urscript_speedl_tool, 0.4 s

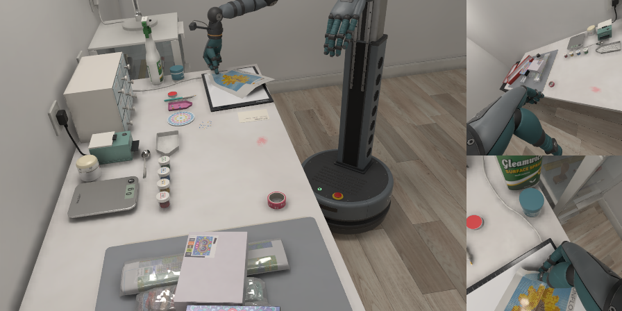R -134 683 1573, 22 81 -55, -51 58 64, 0, tips 13 40 125, 17 51 125, 6 45 63, -10 43 56, -22 42 51. L 250 410 1066, 0 100 0, 62 0 79, 96, tips 15 12 123, 21 -106 124, 4 -106 125, -13 -107 122, -28 -104 102. Camera 1459, -5 58 82, 100 9 0

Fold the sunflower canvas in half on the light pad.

speedl(in_tool([-0.003, 0.009, 0.016, -0.65, -0.01, -0.12]), a=5) # right
rq_move(255) # right
set_thumb([0.000, -0.006, 0.002]) # right
set_index([-0.001, 0.007, 0.002]) # right
set_middle([0.000, 0.000, 0.000]) # right
set_ring([0.000, -0.002, 0.003]) # right
set_little([0.000, 0.000, 0.000]) # right
speedl(in_tool([-0.001, 0.000, 0.000, 0.00, 0.00, 0.00]), a=5) # left
rq_move(0) # left
set_thumb([0.000, 0.000, 0.000]) # left
set_index([0.000, 0.000, 0.000]) # left
set_middle([0.000, 0.000, 0.000]) # left
set_ring([0.000, 0.000, 0.000]) # left
set_little([0.000, 0.000, 0.000]) # left
